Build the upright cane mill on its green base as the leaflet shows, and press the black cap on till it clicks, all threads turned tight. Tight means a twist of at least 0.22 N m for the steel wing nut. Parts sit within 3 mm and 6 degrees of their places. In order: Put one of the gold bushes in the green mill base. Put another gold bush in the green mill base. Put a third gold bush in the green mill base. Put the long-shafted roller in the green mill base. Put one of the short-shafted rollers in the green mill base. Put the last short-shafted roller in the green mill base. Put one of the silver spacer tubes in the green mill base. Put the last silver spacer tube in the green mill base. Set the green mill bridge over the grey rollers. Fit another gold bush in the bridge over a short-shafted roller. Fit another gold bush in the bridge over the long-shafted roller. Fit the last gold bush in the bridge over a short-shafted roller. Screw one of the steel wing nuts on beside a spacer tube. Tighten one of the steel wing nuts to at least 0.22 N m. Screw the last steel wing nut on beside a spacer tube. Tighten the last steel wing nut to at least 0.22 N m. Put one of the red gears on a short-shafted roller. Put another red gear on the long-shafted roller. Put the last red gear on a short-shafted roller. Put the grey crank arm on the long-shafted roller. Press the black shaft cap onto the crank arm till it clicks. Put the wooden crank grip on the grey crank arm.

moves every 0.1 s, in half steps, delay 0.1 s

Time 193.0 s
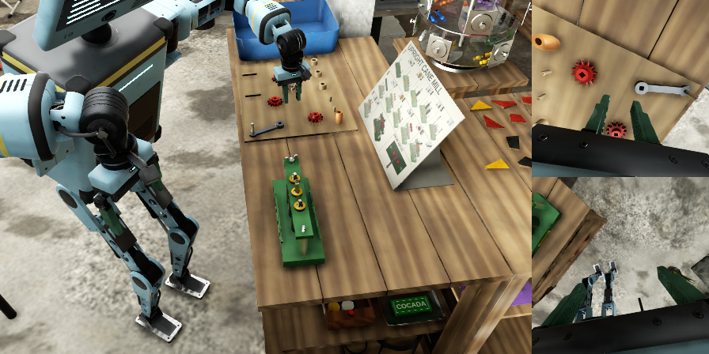C545 R430657390501600500452500412110e353595383 L511728570500600500406500465033e460653626

L502512552500462500500
L502512552500462500500
L504512551500462500500e476498515
L504514551499462498500e478502515
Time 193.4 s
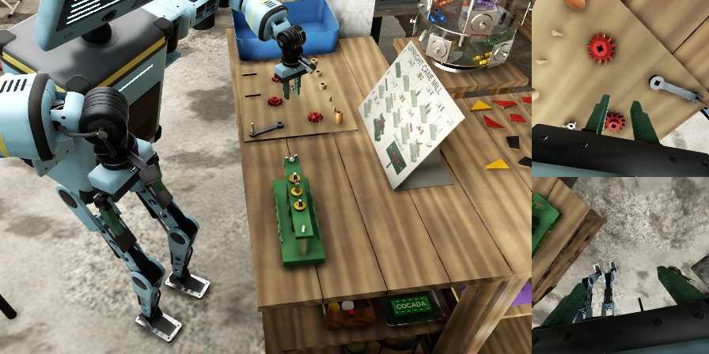C545 R430657390501600500452500412110e353596383 L512731581500600501420500440033e455652629

L504514551499462498500
L505512553500462500500
L502516552501462502500
L504512551500462500500
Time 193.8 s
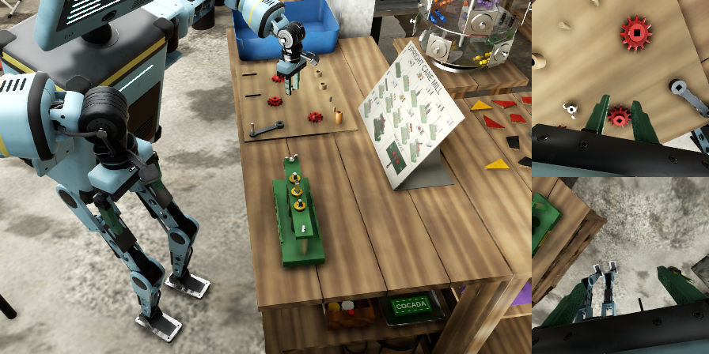C545 R430657390501600500452500412110e353596383 L513734592500600500440500420033e451651631

L504512551500462500500
L502512552500460500500
L502514552500460500500
L504514551500462500500
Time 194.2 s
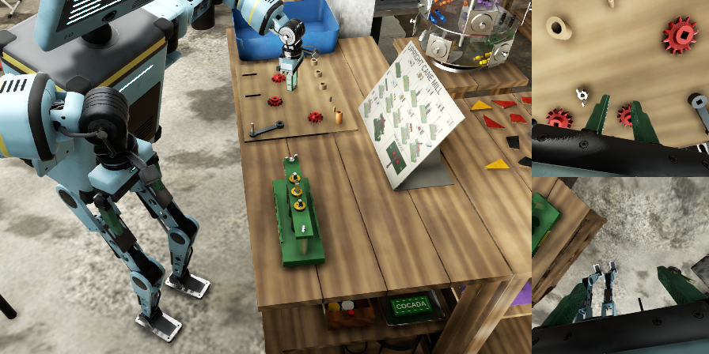C545 R430657390501600500452500412110e353596383 L514736603500600500466500406033e448651632

L504512551500462500500
L504512551502462499500
L503512549500464500500
L503510540500470500500
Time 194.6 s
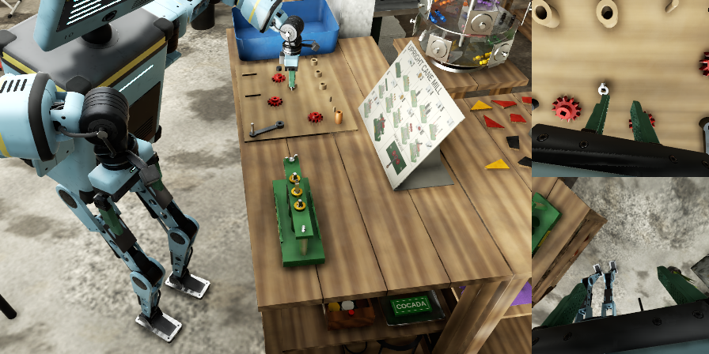C545 R430657390501600500452500412110e353596383 L514739614500600501494501400033e447650632

L501508530500478500500
L500506515500488500500
L501502506
hold
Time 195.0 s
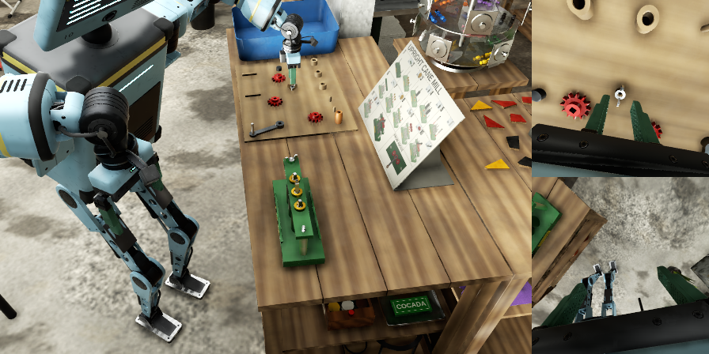C545 R430657390501600500452500412110e353596383 L515741620499600500508500400033e447650632

hold
L500522500502504499500
L502542499502508499500
L502546499
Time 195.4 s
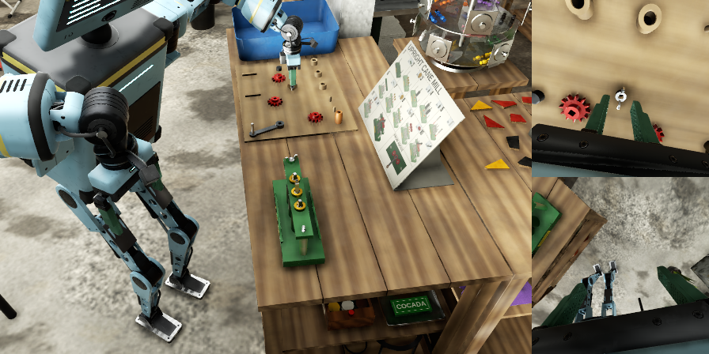C545 R430657390501600500452500412110e353596383 L515745620500600501505501400033e449651631

L502536499
L500522500
hold
L498500501
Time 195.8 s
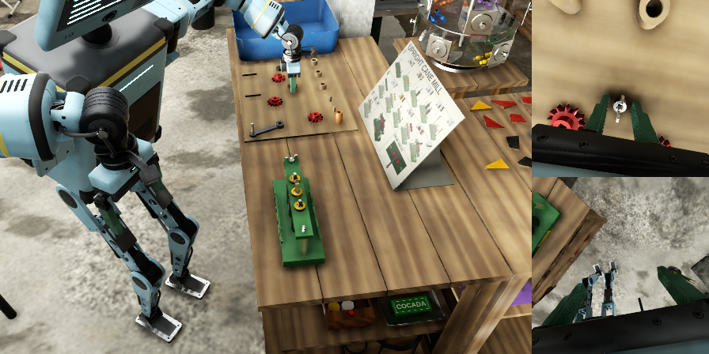C545 R430657390501600500452500412110e353596383 L515750620500600501504501400033e452652630

hold
L500500500500500500467
hold
hold
